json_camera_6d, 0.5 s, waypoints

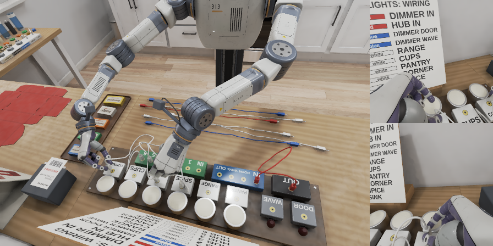R -280 150 718, 70 67 26, -44 68 -59, 2, tips 16 35 124, 16 58 125, 7 45 62, -10 43 56, -22 42 51. L -95 134 619, -45 46 77, 27 -75 61, 13, tips 16 -27 124, 15 -67 125, 6 -44 74, -10 -40 66, -22 -39 59. Base. Camera 1485, -12 -65 -75
{"right": {"position": [-0.280, 0.150, 0.718], "rotation": [0.569, -0.298, -0.767, -0.437, 0.680, -0.588], "gripper": 0.002, "thumb": [0.016, 0.035, 0.124], "index": [0.016, 0.058, 0.125], "middle": [0.007, 0.045, 0.062], "ring": [-0.010, 0.043, 0.056], "little": [-0.022, 0.042, 0.051]}, "left": {"position": [-0.095, 0.134, 0.619], "rotation": [-0.850, -0.481, -0.217, 0.269, -0.749, 0.606], "gripper": 0.013, "thumb": [0.016, -0.027, 0.124], "index": [0.015, -0.067, 0.125], "middle": [0.006, -0.044, 0.074], "ring": [-0.010, -0.040, 0.066], "little": [-0.022, -0.039, 0.059]}, "base": [0.000, 0.000, 0.000]}

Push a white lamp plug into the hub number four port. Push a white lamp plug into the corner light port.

{"right": {"position": [-0.278, 0.157, 0.726], "rotation": [0.568, -0.299, -0.767, -0.438, 0.680, -0.589], "gripper": 0.000, "thumb": [0.017, 0.042, 0.122], "index": [0.017, 0.052, 0.123], "middle": [0.007, 0.045, 0.063], "ring": [-0.010, 0.043, 0.056], "little": [-0.022, 0.042, 0.051]}, "left": {"position": [-0.095, 0.134, 0.619], "rotation": [-0.849, -0.481, -0.217, 0.269, -0.749, 0.606], "gripper": 0.013, "thumb": [0.016, -0.027, 0.124], "index": [0.015, -0.067, 0.125], "middle": [0.006, -0.044, 0.073], "ring": [-0.010, -0.040, 0.066], "little": [-0.022, -0.039, 0.059]}, "base": [0.000, 0.000, 0.000]}
